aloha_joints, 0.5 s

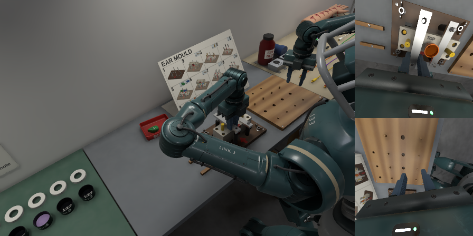R joints 145 55 -124 124 -58 86 132, 338 -224 136, 0 0 -100, -96 -30 0, 38. L joints 111 38 -95 118 109 -88 79, 365 108 88, 0 -1 -100, 0 -100 1, 19. Torso joints 304. Base. Camera -76 621 751, 63 -39 -67, -60 -79 -10
[1.944, 0.656, -1.665, 2.058, 1.897, -1.542, 1.384, 0.17, 2.530, 0.955, -2.158, 2.167, -1.015, 1.506, 2.301, 0.35, 0.304, 0.000, 0.000, 0.000]

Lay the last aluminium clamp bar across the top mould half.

[1.930, 0.657, -1.675, 2.066, 1.877, -1.529, 1.388, 0.00, 2.530, 0.955, -2.158, 2.167, -1.015, 1.506, 2.301, 0.35, 0.304, 0.000, 0.000, 0.000]
